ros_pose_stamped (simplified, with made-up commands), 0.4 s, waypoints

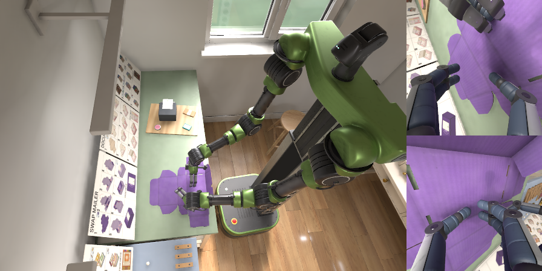R 482 -30 25, 13 58 -80, -1 81 58, 12, tips 0 -15 145, 12 14 147, -12 14 147. L 556 38 52, 35 -63 -70, -43 55 -71, 52, tips 0 36 145, 12 -34 146, -12 -34 146. Base. Camera 591 452 1387, -15 -51 -85, -98 18 6
right_pose: {position: {x: 0.4816, y: -0.0305, z: 0.0254}, orientation: {x: 0.015, y: 0.950, z: 0.306, w: 0.064}}
right_gripper: {position: 0.0117}
right_thumb: {thumb_x: 0.0000, thumb_y: -0.0146, thumb_z: 0.1447}
right_index: {index_x: 0.0115, index_y: 0.0142, index_z: 0.1467}
right_middle: {middle_x: -0.0115, middle_y: 0.0142, middle_z: 0.1467}
left_pose: {position: {x: 0.5560, y: 0.0377, z: 0.0520}, orientation: {x: -0.279, y: 0.877, z: -0.382, w: 0.080}}
left_gripper: {position: 0.0525}
left_thumb: {thumb_x: 0.0000, thumb_y: 0.0357, thumb_z: 0.1453}
left_index: {index_x: 0.0115, index_y: -0.0339, index_z: 0.1463}
left_middle: {middle_x: -0.0115, middle_y: -0.0339, middle_z: 0.1463}
base: {forward: 0.0000, left: 0.0000, turn_left: 0.000}

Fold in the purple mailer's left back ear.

right_pose: {position: {x: 0.4776, y: -0.0321, z: 0.0132}, orientation: {x: 0.016, y: 0.951, z: 0.304, w: 0.060}}
right_gripper: {position: 0.0459}
right_thumb: {thumb_x: 0.0000, thumb_y: -0.0486, thumb_z: 0.1496}
right_index: {index_x: 0.0115, index_y: 0.0145, index_z: 0.1470}
right_middle: {middle_x: -0.0115, middle_y: 0.0145, middle_z: 0.1470}
left_pose: {position: {x: 0.5602, y: 0.0833, z: 0.0826}, orientation: {x: -0.279, y: 0.877, z: -0.382, w: 0.079}}
left_gripper: {position: 0.0527}
left_thumb: {thumb_x: 0.0000, thumb_y: 0.0361, thumb_z: 0.1449}
left_index: {index_x: 0.0115, index_y: -0.0342, index_z: 0.1463}
left_middle: {middle_x: -0.0115, middle_y: -0.0342, middle_z: 0.1463}
base: {forward: 0.0000, left: -0.0001, turn_left: -0.001}
